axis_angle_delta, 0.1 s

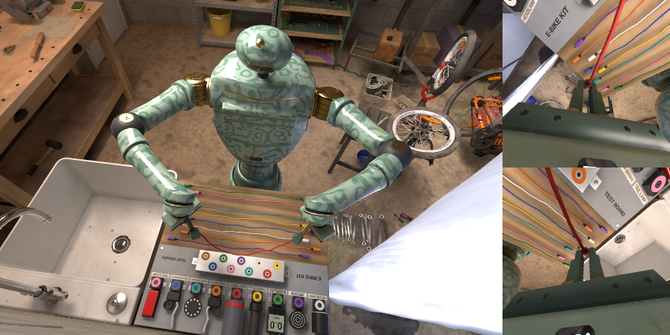R 517 -204 174, -13 -18 -98, 81 -59 0, 11. L 492 232 174, -13 18 -98, -80 -60 0, 11. Base. Camera 823 40 997, -55 -5 -83, -13 99 3

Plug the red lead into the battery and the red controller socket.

right position: 4.1 2.0 1.5; rotation: 0.52 -0.51 -0.68 9.5; gripper: 0.0
left position: 3.4 -0.1 1.5; rotation: -0.51 -0.47 0.72 9.1; gripper: 0.0
